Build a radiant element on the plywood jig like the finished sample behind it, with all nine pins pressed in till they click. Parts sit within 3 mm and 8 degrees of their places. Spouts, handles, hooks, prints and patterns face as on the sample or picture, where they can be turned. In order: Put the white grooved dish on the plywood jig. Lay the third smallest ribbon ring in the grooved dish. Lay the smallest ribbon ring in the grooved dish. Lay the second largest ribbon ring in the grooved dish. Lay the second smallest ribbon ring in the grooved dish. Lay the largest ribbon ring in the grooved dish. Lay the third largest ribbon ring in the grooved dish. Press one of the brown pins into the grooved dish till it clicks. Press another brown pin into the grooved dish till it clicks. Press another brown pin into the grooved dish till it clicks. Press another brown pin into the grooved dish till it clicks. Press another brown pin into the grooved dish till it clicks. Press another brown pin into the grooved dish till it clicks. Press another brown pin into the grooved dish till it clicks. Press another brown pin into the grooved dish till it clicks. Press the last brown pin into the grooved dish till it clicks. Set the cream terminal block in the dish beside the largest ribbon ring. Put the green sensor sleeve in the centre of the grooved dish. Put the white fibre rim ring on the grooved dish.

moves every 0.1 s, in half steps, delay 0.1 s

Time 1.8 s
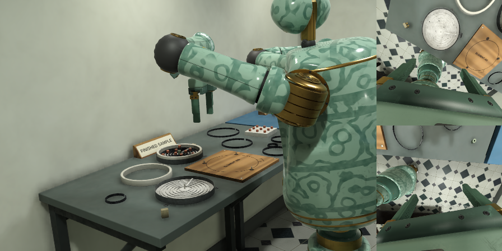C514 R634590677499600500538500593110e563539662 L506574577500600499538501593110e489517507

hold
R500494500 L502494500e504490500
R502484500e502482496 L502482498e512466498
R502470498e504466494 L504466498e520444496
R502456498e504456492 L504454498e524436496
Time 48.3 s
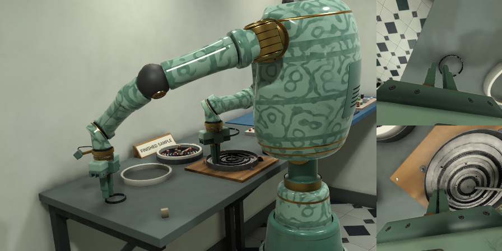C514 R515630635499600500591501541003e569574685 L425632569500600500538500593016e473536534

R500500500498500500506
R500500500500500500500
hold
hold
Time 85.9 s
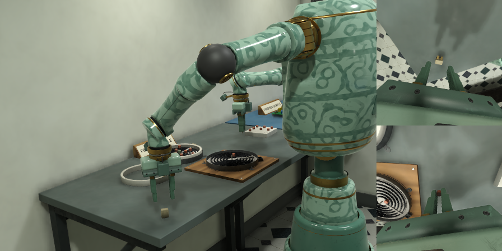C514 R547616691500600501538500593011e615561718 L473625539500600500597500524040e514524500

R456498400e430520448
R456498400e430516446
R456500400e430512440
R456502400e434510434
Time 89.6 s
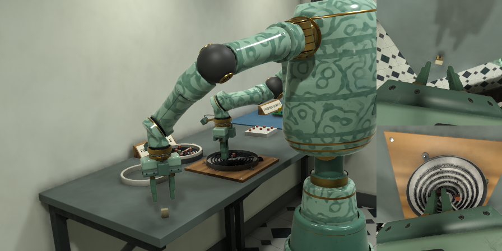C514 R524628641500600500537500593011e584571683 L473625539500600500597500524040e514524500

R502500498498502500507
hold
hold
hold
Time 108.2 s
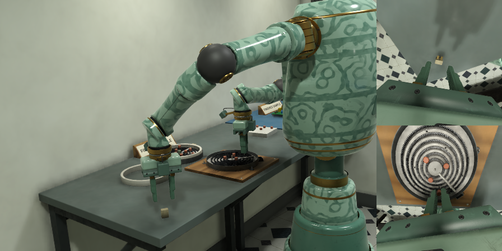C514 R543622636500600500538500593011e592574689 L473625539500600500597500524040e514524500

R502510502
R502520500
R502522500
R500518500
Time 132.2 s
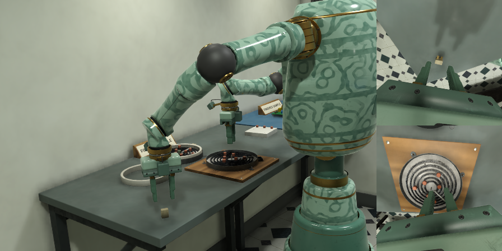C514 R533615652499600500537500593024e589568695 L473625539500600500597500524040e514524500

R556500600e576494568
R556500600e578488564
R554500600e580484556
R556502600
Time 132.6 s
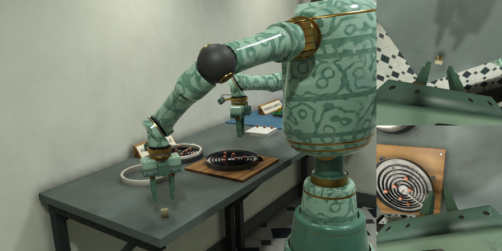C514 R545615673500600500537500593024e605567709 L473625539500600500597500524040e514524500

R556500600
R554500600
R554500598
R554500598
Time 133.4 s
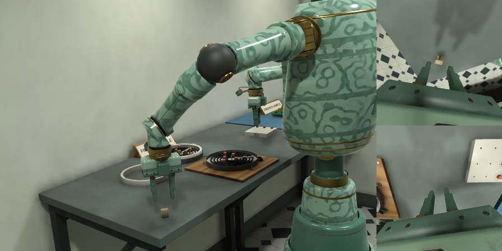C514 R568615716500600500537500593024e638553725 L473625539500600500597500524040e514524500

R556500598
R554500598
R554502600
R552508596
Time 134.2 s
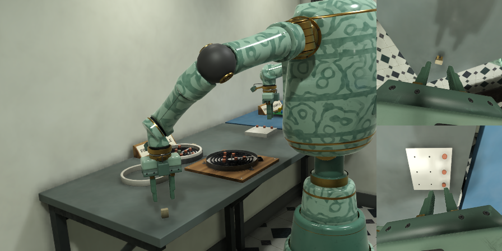C514 R589619754500600500537500593024e654542727 L473625539500600500597500524040e514524500

R506526510
hold
hold
hold
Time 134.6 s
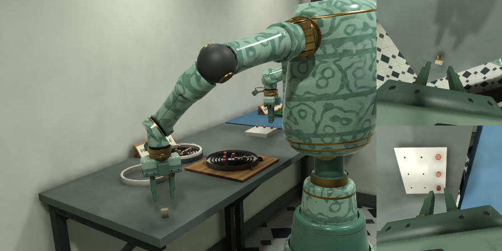C514 R591624756500600500537500593024e653545727 L473625539500600500597500524040e514524500

hold
hold
hold
R498498498
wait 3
R504518500
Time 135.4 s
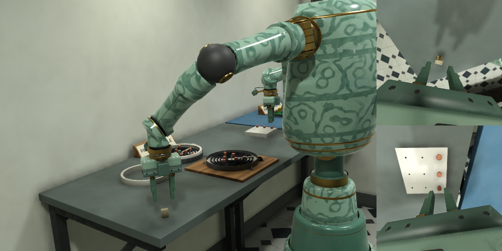C514 R590624756500600500537500593024e653545727 L473625539500600500597500524040e514524500

R504536498
R504538498
R502528498
R502516500
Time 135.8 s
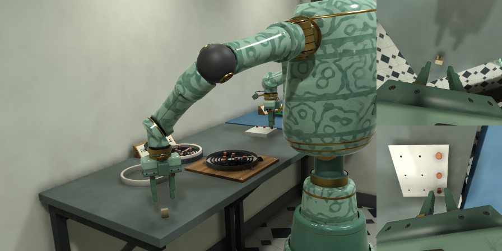C514 R591630755500600500537500593024e652548726 L473625539500600500597500524040e514524500

hold
hold
R500498500500500500476
hold
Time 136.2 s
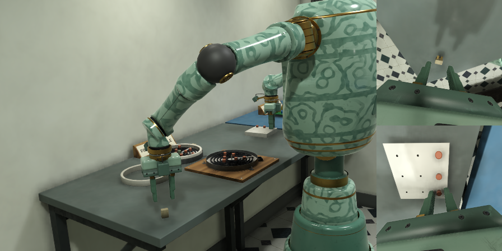C514 R591632755500600500537500593024e651549725 L473625539500600500597500524040e514524500

hold
hold
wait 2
R500476500
R498452496
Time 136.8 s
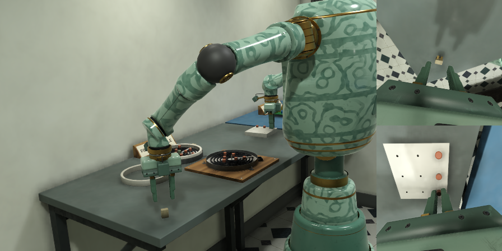C514 R591631755500600500537500593011e651549725 L473625539500600500597500524040e514524500

R488436474
R474436446
R464452422
R460472408
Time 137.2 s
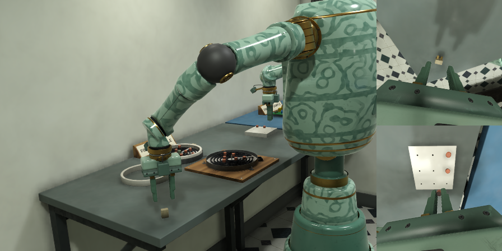C514 R587618748500600501537499593011e654543727 L473625539500600500597500524040e514524500

R456488402
R456496402
R456498402
R456500400
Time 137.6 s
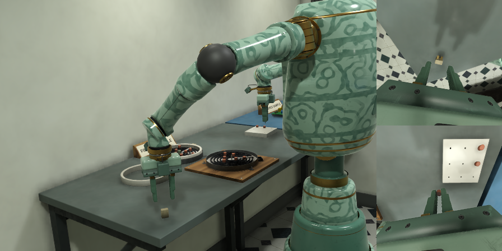C514 R578616727500600501537500593011e650546727 L473625539500600500597500524040e514524500

R454500402
R456500402
R456500402498500500500
R456500402
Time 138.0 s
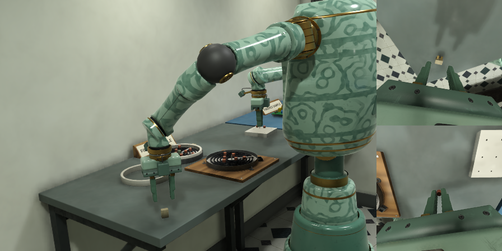C514 R568616706500600501537500593011e640554725 L473625539500600500597500524040e514524500

R456500400
R456500400e428540466
R456500402e426538460
R458500402e424532458
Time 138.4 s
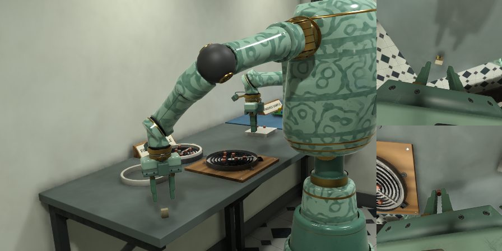C514 R559616685500600500537500593011e626562719 L473625539500600500597500524040e514524500

R458502402e422528454
R458504404e426524448
R462508412500500500500e434522446
R468516424
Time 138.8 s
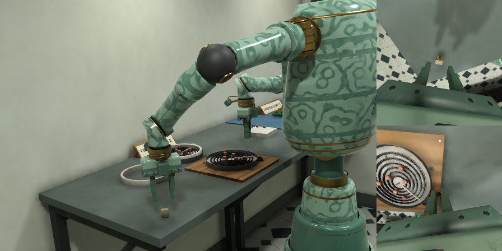C514 R549617664500600500537500593011e609569709 L473625539500600500597500524040e514524500

R478524448
R486526468
R496518486
R500506494
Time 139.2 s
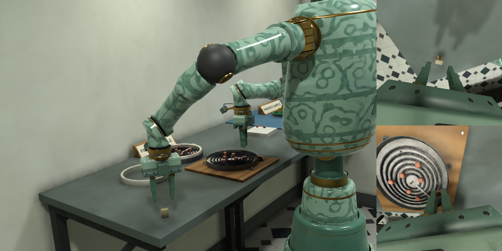C514 R545622654500600500537500593011e601573700 L473625539500600500597500524040e514524500

hold
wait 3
R502500502
hold
hold
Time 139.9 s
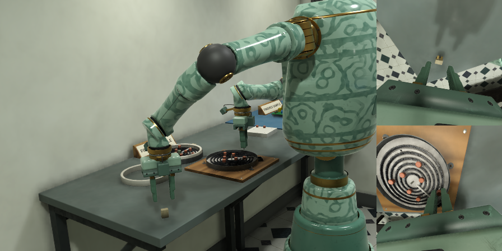C514 R545622654500600500537500593011e601573700 L473625539500600500597500524040e514524500

hold
R504510500
R506520500
R504522500
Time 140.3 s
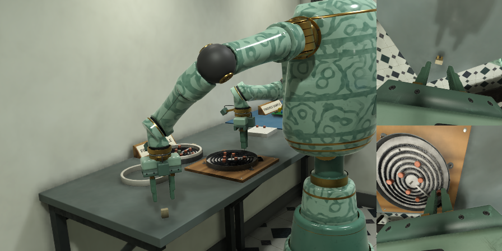C514 R545624654500600500537500593011e602573700 L473625539500600500597500524040e514524500

R502518500
R500516500
R500516500
R502522500
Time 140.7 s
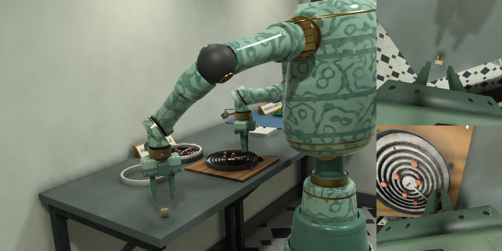C514 R545627654500600500537500593011e603575698 L473625539500600500597500524040e514524500

R502526500
hold
hold
R504510502
R502502502
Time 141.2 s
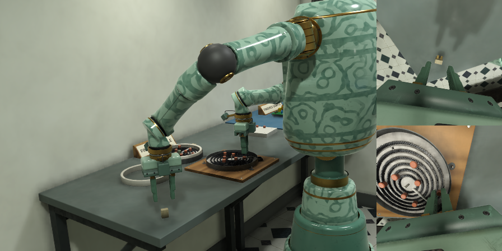C514 R545628654499600500537500593011e603575698 L473625539500600500597500524040e514524500

R502500500
R502500500
hold
hold
R502500500500500500510
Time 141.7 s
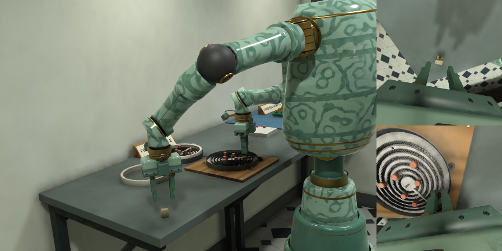C514 R545628654500600500538500593011e603575698 L473625539500600500597500524040e514524500

R502500500500500500507
hold
R500498500
hold
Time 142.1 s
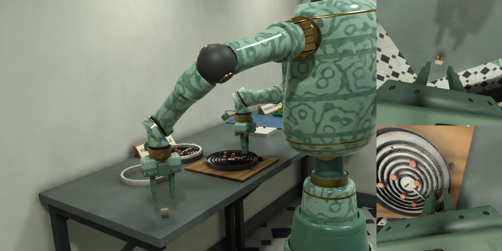C514 R546628654500600500538500593018e604575698 L473625539500600500597500524040e514524500

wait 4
R500476500
R502452506
R512446538
R524454570500500498506e532472552
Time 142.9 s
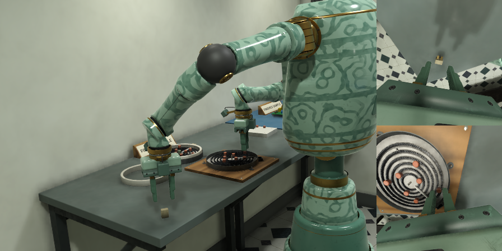C514 R546623655500600500537500593018e602573700 L473625539500600500597500524040e514524500

R532468592
R536482600
R536492602500500500500
R536498604
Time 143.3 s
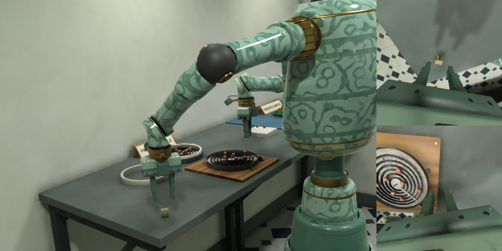C514 R552616672500600500537500593024e612567712 L473625539500600500597500524040e514524500

R536500604e570476534
R536500604
R536500602
R536500602
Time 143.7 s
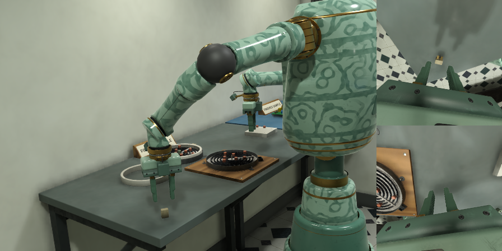C514 R559616694500600500537500593024e628561720 L473625539500600500597500524040e514524500

R536500604
R538498604
R536498602
R536500602
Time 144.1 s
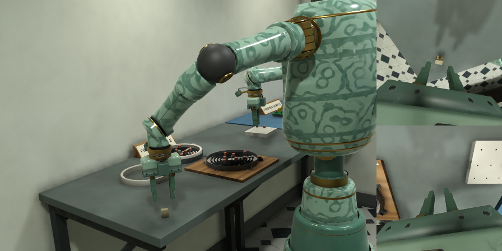C514 R567616717500600500537500593024e639554725 L473625539500600500597500524040e514524500

R536500602
R536500602
R536504602
R536508600
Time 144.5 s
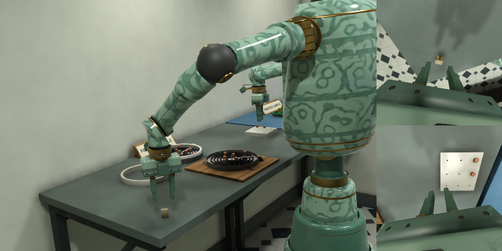C514 R575616739500600500537500593024e645548727 L473625539500600500597500524040e514524500

R532514588
R526522572
R518532546
R510534524
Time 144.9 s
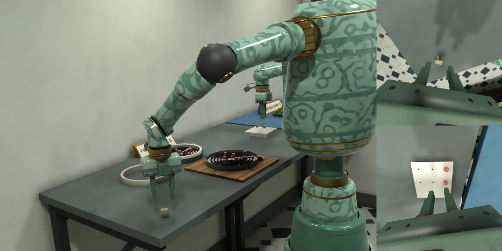C514 R582619758500600499537500593024e645548727 L473625539500600500597500524040e514524500

R504522510
hold
hold
R500500498
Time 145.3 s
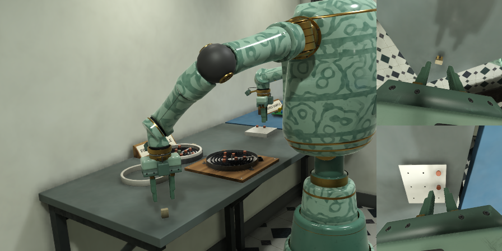C514 R583624761500600500537500593024e644550726 L473625539500600500597500524040e514524500

hold
hold
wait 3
R498518500
R498534500
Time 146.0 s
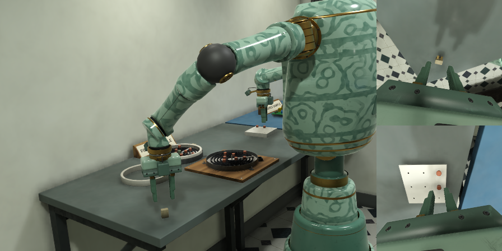C514 R583624761500600500537500593024e644550726 L473625539500600500597500524040e514524500

R498536498
R500526498
R502514500
hold
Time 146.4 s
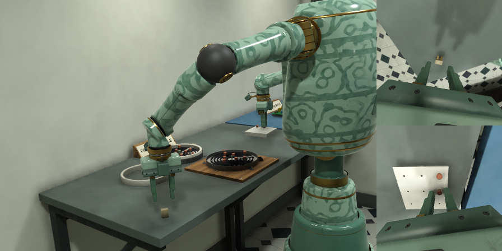C514 R582631761501600500537500593024e641553725 L473625539500600500597500524040e514524500

R500500500
R500500500500500500476
hold
hold
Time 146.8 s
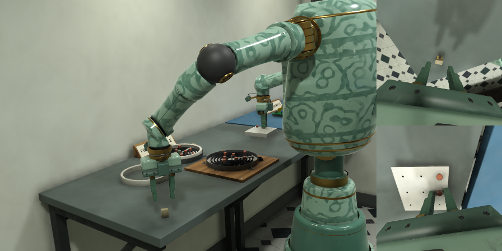C514 R582632761500600500537500593022e641554725 L473625539500600500597500524040e514524500

hold
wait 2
R500472500
R496446494
R480434470
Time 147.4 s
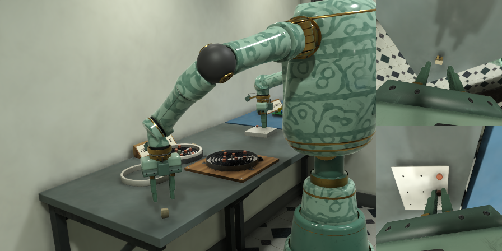C514 R582630761500600500537500593011e642553725 L473625539500600500597500524040e514524500

R464436444
R452452422
R444474408498500500500e482514496
R442488402
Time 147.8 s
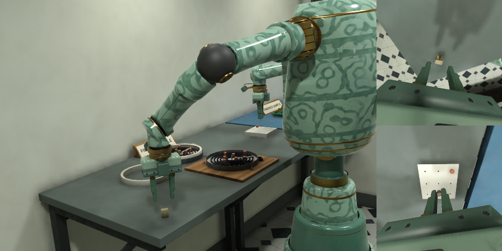C514 R576617751500600501537499593011e643548727 L473625539500600500597500524040e514524500

R440496402
R440498402
R440500402
R442500402
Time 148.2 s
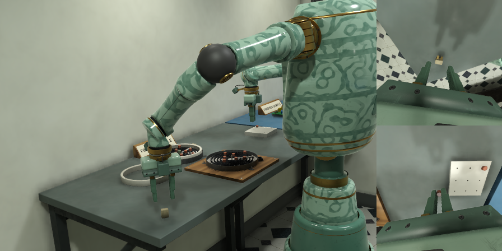C514 R563615730500600500537500593011e635554725 L473625539500600500597500524040e514524500

R442500402
R442500402
R442500404
R442500404
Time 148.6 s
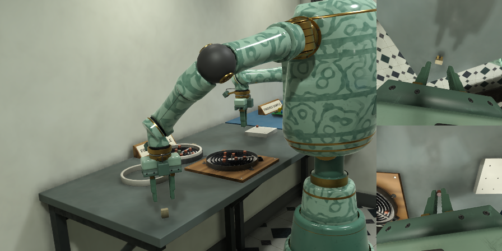C514 R550615709500600500537500593011e622559721 L473625539500600500597500524040e514524500

R442500402e426524456
R442498402
R442500402
R442500404
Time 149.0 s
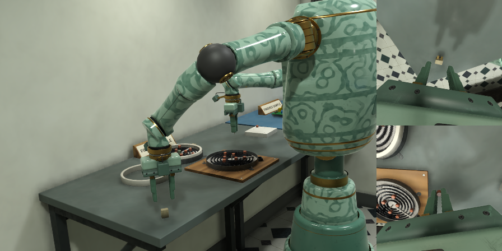C514 R538615688500600500537500593011e606564712 L473625539500600500597500524040e514524500

R442500404
R442500404
R444504406
R448508412e444506424
